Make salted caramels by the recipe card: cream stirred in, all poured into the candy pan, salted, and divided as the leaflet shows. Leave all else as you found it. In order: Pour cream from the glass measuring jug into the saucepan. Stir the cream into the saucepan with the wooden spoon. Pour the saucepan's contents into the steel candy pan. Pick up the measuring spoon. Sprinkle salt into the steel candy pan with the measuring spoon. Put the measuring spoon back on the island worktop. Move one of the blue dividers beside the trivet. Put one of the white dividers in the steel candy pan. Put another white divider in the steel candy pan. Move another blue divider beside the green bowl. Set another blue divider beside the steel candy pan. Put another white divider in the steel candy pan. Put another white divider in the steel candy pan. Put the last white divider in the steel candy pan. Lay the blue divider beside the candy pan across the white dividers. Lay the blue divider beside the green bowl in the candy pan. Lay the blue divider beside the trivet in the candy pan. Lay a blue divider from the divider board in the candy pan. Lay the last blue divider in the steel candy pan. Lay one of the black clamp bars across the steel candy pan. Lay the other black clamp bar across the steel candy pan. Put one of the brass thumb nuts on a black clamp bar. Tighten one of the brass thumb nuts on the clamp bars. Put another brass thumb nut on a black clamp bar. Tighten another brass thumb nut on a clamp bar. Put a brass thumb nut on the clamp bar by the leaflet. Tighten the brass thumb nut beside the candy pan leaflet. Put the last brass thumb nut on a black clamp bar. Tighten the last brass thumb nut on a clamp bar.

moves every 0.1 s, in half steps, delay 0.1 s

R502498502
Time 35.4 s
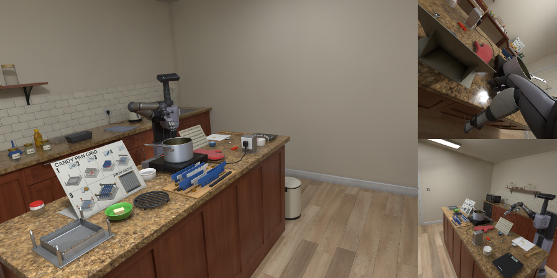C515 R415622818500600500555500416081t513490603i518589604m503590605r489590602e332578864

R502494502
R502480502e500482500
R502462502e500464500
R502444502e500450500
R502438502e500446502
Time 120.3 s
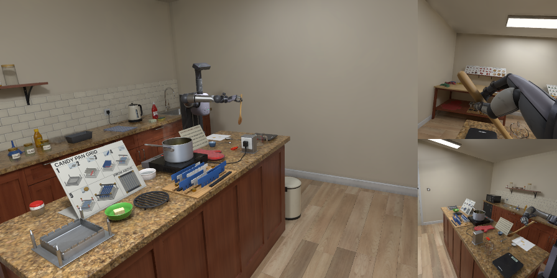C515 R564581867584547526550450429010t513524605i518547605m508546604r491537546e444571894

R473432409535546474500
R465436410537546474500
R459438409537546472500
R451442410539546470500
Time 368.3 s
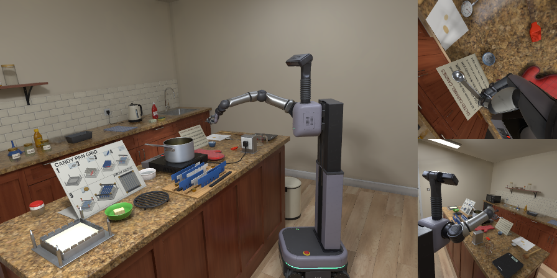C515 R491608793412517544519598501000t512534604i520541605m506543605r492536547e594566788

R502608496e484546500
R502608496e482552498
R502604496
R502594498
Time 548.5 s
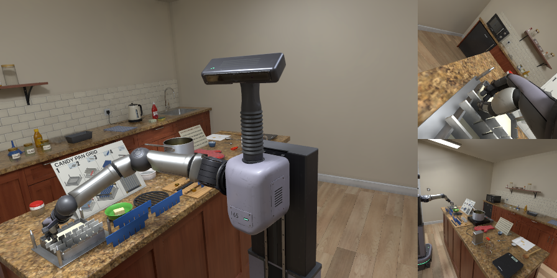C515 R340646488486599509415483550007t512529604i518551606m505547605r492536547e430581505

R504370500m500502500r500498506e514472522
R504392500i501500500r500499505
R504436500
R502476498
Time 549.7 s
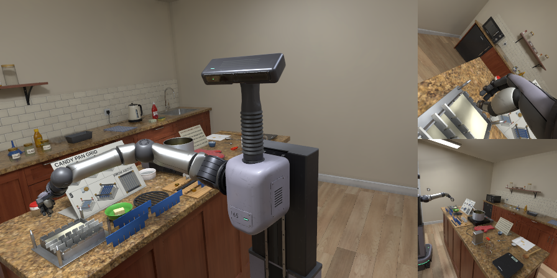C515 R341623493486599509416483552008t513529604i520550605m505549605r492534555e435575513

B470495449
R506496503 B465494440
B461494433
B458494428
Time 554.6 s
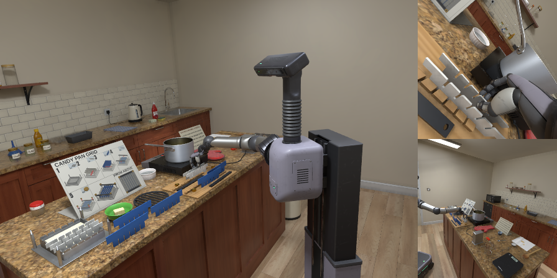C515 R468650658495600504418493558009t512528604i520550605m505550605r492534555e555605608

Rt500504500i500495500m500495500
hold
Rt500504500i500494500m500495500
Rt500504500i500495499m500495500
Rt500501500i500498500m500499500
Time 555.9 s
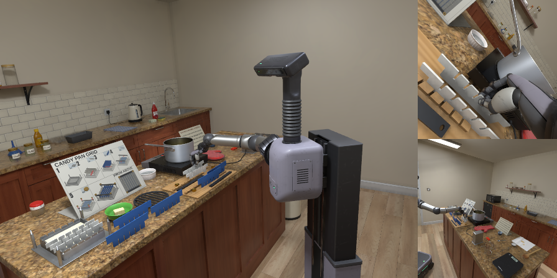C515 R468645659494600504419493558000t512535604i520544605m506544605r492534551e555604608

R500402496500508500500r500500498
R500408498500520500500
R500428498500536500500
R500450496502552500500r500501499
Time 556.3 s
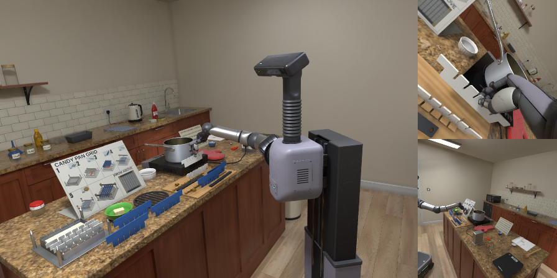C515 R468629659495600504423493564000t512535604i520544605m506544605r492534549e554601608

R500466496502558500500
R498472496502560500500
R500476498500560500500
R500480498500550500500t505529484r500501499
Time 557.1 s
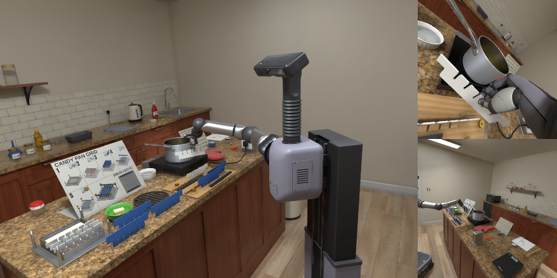C515 R468621659498600507467493594000t513535604i520544605m506544605r492536547e548592608

hold
B502500503
B506501511
B513503523
B520505536
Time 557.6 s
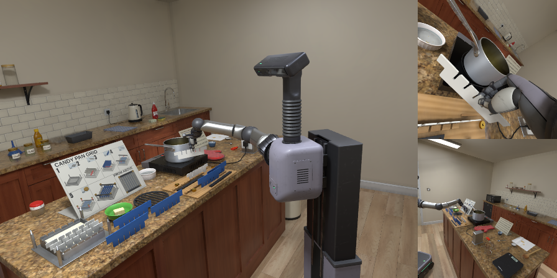C515 R465621657497600507465493594000t513535604i520544605m506544605r492536547e545592608

B527507547
B532509556
B536510564
B539511570
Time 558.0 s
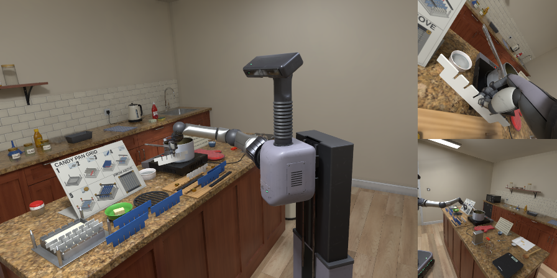C515 R435621636497600506453493588000t513535604i520544605m506544605r492536547e521592598

B542511575
B543512577
B543512577
B541512574
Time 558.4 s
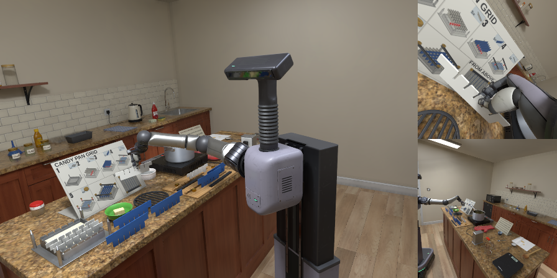C515 R391621592495600505435493575000t513535604i520544605m506544605r492536547e484592575

B539511570
B536510564
B531508555
B525507546
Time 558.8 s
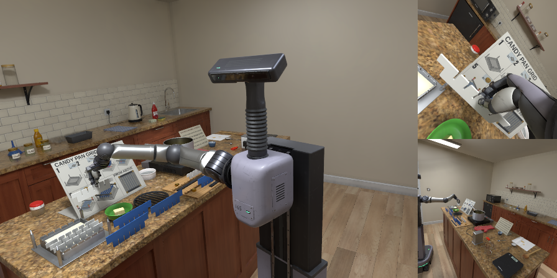C515 R360621543494600505420493560000t513535604i520544605m506544605r492536547e455592545

B519505535
B513503523
B506501511
hold
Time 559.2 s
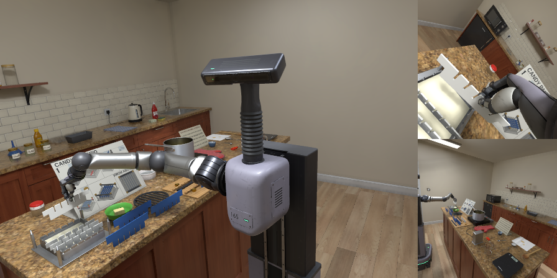C515 R349621514494600504414493551000t513535604i520544605m506544605r492536547e442592528

hold
hold
hold
hold
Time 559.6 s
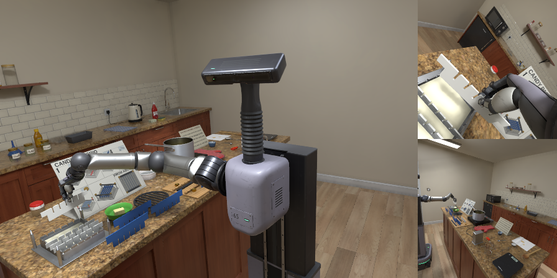C515 R348621514494600504414493550000t513535604i520544605m506544605r492536547e442592527

hold
hold
hold
R495510467503510506500
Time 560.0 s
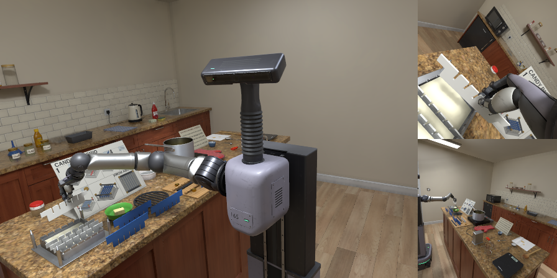C515 R348621514494600504414493550000t513535604i520544605m506544605r492536547e442592527

R488528442505518513500
R490552445505518511500
R495568469501510506500
R499568490
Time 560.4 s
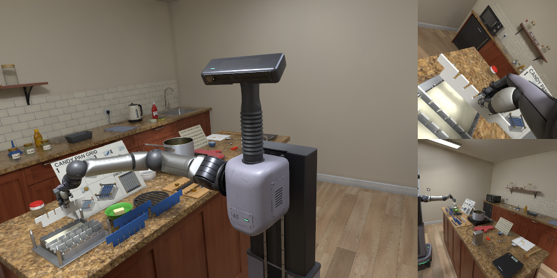C515 R346626507489599507419487557000t513535604i520544605m506544605r492536547e439589524

R502558498
R502538498
R504522498
R502508498
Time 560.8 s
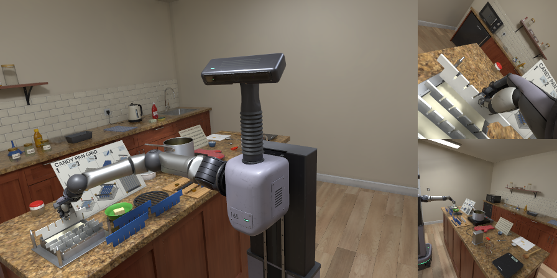C515 R346637506488599507420487558000t513535604i520544605m506544605r492536547e439590523

hold
hold
hold
hold
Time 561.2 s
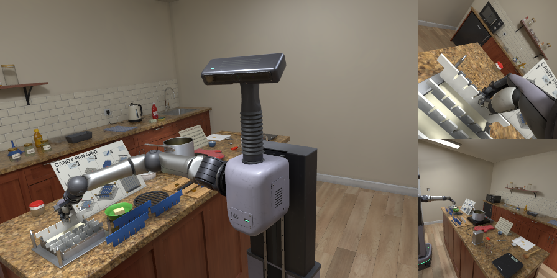C515 R346638506488599506420487558000t513535604i520544605m506544605r492536547e439590523

hold
hold
hold
hold
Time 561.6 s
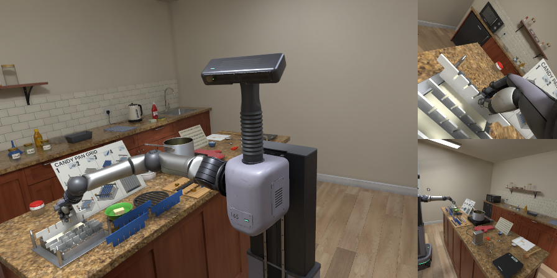C515 R346638506488599506420487558000t513535604i520544605m506544605r492536547e439590523

hold
R504498502
R503500506
R503500508500502500500
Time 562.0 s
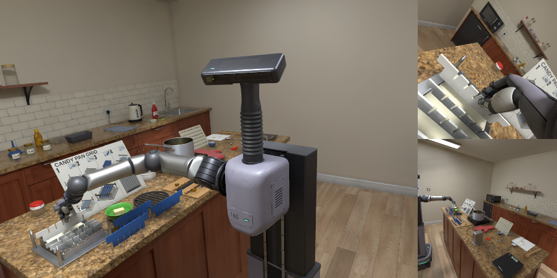C515 R346638506488599506420487558000t513535604i520544605m506544605r492536547e439590523

R503500508
R505500509
R505500509
R505500509
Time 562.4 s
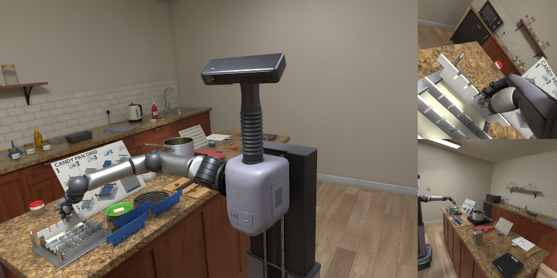C515 R346639508489599506420487559000t513535604i520544605m506544605r492536547e439590524

R503500508500502502500
R503502508
R503502508
R503504506
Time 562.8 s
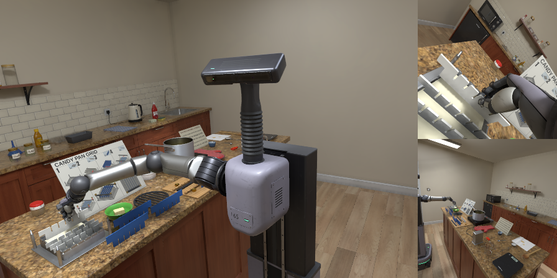C515 R347639509488599506421487559000t513535604i520544605m506544605r492536547e440592525

R504506502
R502508500
R502508498
R502508498
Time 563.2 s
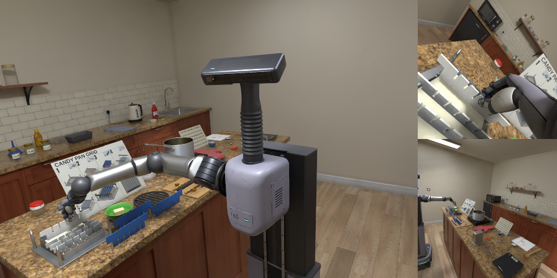C515 R347641510488599506421486559000t513535604i520544605m506544605r492536547e440592525

R502510498
R502510498
R502510498
R502508498
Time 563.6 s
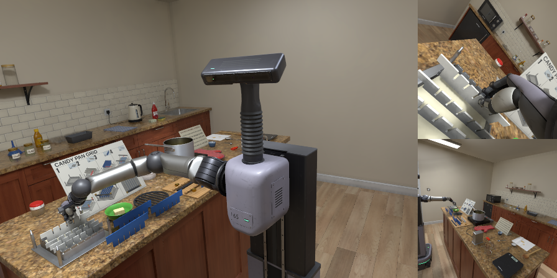C515 R347643510488599506421486559000t513535604i520544605m506544605r492536547e440592525

R502508500
R502508500
R504510500
R504510498
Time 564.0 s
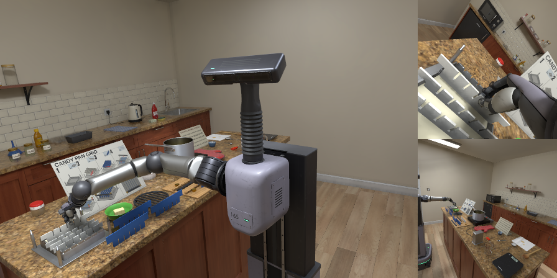C515 R347645510488599506421486559000t513535604i520544605m506544605r492536547e440592525

R502510498
R502506498
hold
hold
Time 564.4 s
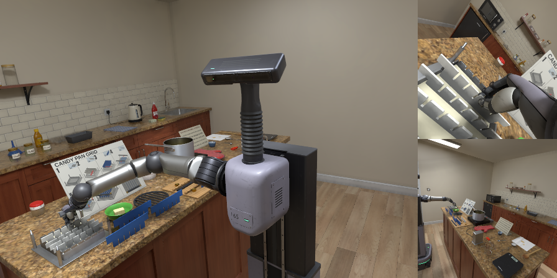C515 R347647510488599506421486559000t513535604i520544605m506544605r492536547e440592524

hold
hold
hold
hold
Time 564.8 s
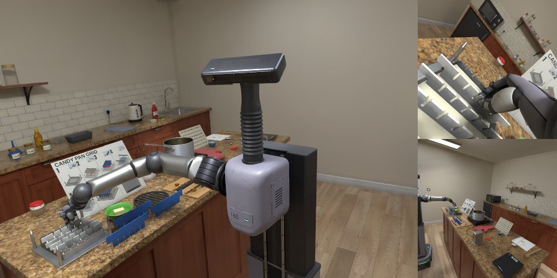C515 R347647510488599506421486559000t513535604i520544605m506544605r492536547e440592525

hold
hold
hold
hold
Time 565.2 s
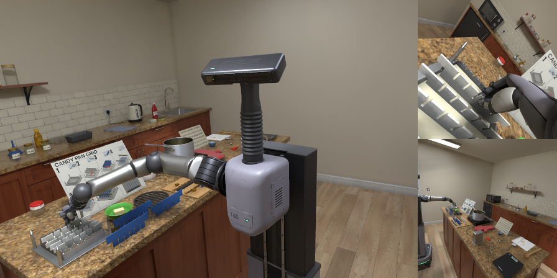C515 R347647510488599506421486559000t513535604i520544605m506544605r492536547e440592525

hold
R500498498498500498500
R500500498
R500502500
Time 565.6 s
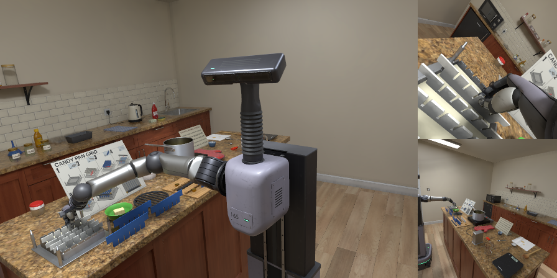C515 R347647510488599506421487559000t513535604i520544605m506544605r492536547e440592524

R502506498t506528484m498484490r499501500
R502508498
R502510498
R502510500
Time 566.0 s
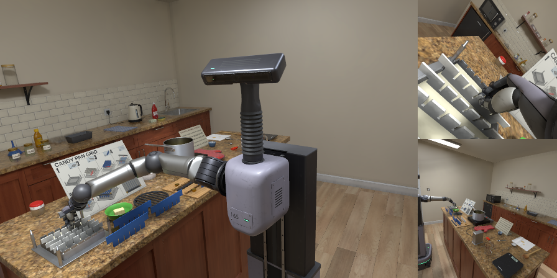C515 R347648510489599506421488560000t513534604i520544605m505544605r491536547e439591524

R502512500m499485491
hold
R500500500
hold
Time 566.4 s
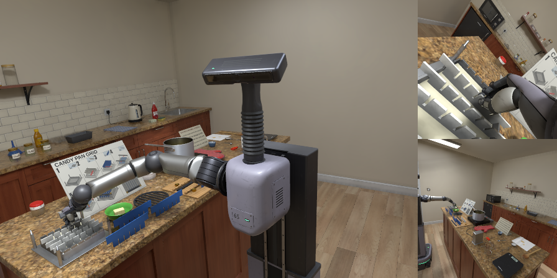C515 R347649510488599505421487559000t513535604i520544605m505544605r491537547e439591523

hold
hold
hold
hold
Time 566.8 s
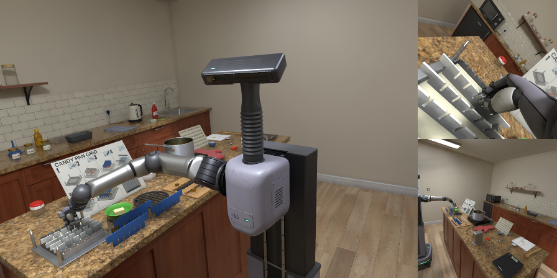C515 R347648510489599505421488559000t513535604i520544605m505544605r491537547e439591523

hold
hold
hold
hold
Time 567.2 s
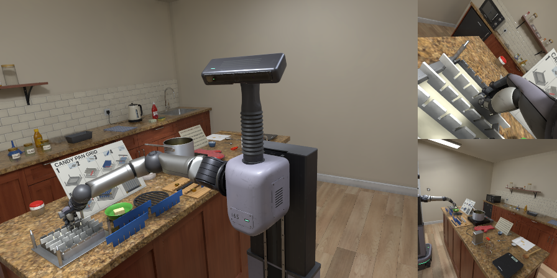C515 R347648510489599505421488559000t513535604i520544605m505544605r491537547e439591523

hold
R502496500
R502492500
R502490498
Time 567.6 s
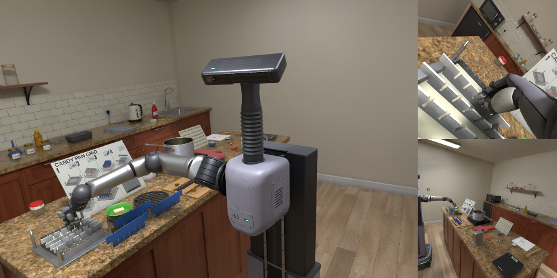C515 R347648510489599505421488559000t513535604i520544605m505544605r491537547e439591524

R504492498t504528484
hold
hold
hold
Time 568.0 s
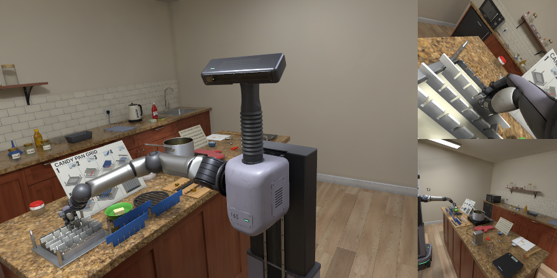C515 R347647510489599506421488560000t513535604i520544605m505544605r491537547e439592524

hold
hold
hold
hold
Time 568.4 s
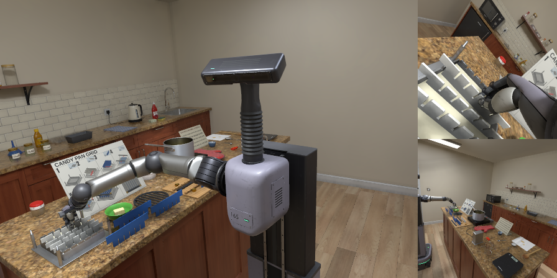C515 R347647510489599506421488560000t513535604i520544605m505544605r491537547e439592524

hold
hold
hold
hold
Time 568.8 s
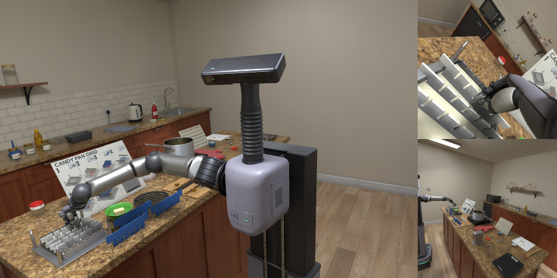C515 R347647510489599506421488560000t513535604i520544605m505544605r491537547e439592524

hold
R500498498500498500500
R500498498498496498500
R500498498498496498500
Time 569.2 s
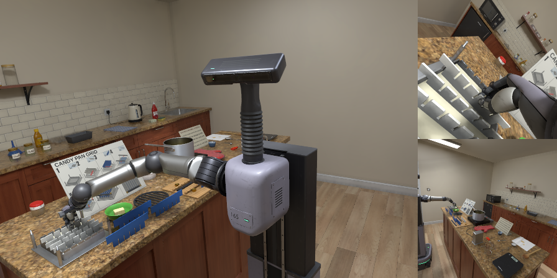C515 R347647510489599505420488559000t513535604i520544605m505544605r491537547e439591524

R502498500498496498500
R502498500498496500500
R502500500498496500500
R502504498
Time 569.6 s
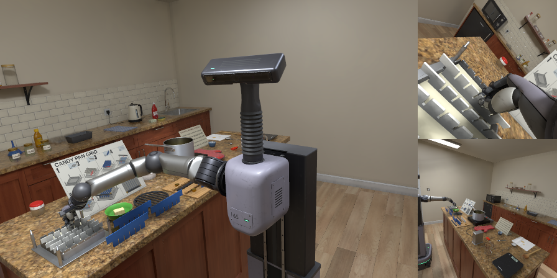C515 R347648510490599504419490557000t513535604i520544605m505544605r491537547e440592524

R502506498
R502508498
R502508498
R502508500t503527485
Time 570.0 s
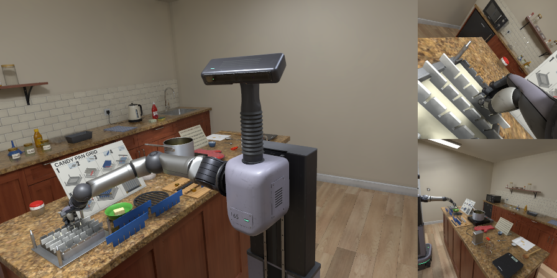C515 R347649510490599503418490556000t513535604i520544605m505544605r491537547e440592524

R502506500
hold
hold
hold
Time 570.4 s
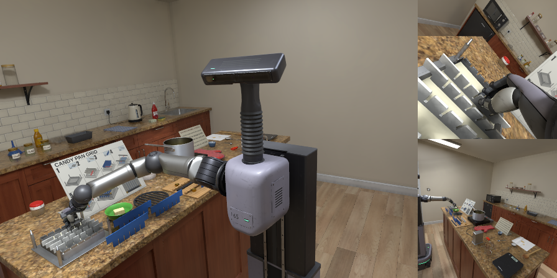C515 R347650510490599503418490556000t512535604i520544605m505544605r491537547e439592524

hold
hold
hold
hold
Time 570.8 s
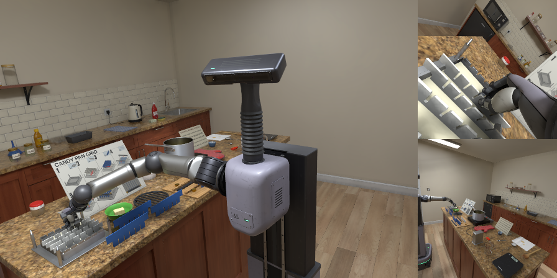C515 R347650510490599503418490556000t512535604i520544605m505544605r491537547e439592524

hold
hold
hold
hold
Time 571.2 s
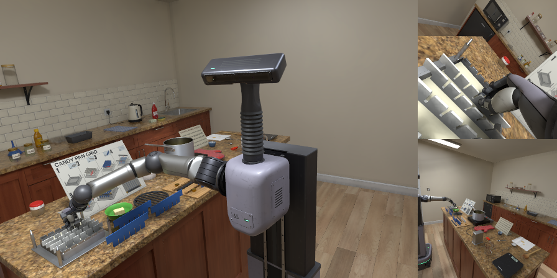C515 R347650510490599503418490556000t512535604i520544605m505544605r491537547e439592524

hold
hold
Ri495482491m499486491
hold
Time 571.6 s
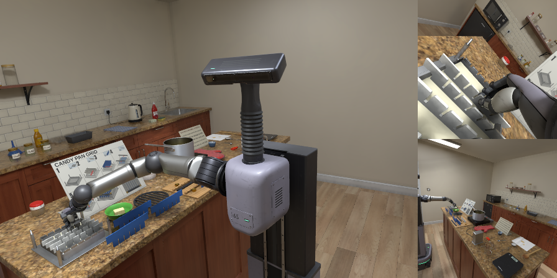C515 R347650510490599503418490556000t512535604i520544605m505544605r491537547e439592524

hold
hold
hold
Rt502516493i497491496m499492496
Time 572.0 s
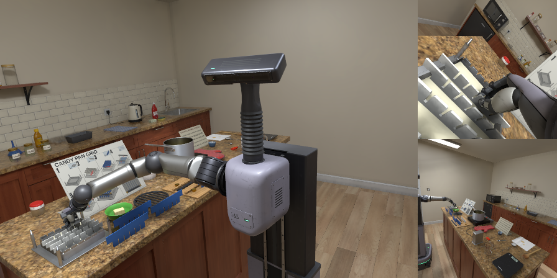C515 R347650510490599503418490557000t513534604i521544605m506544604r491537547e439592524

Rt500502500i500499500m500499500
Rt500499500i500501500m500501500
Rt500498500i500503500m500503500
Rt500497499i500505500m500504499
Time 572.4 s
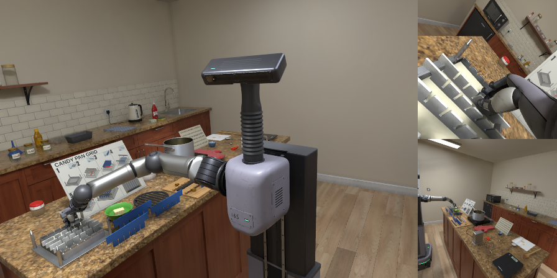C515 R347650510490599503418490557000t513532604i521545606m506545605r491537547e439592524

Ri500503500
Ri500503500m500502500r500500501
Rt500499501i499501500r500499504
Rr501498505
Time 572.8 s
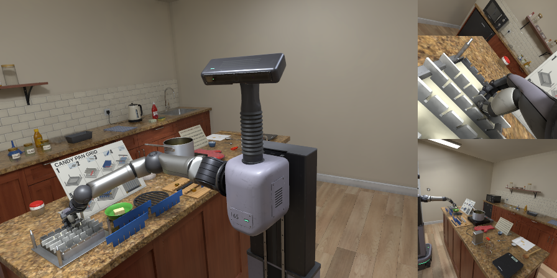C515 R347650510490599503418490556006t513530603i521549606m506549604r491537547e439592524

R502498498r501498506
R502492498
R502476498m499501501r500499503
R502450498
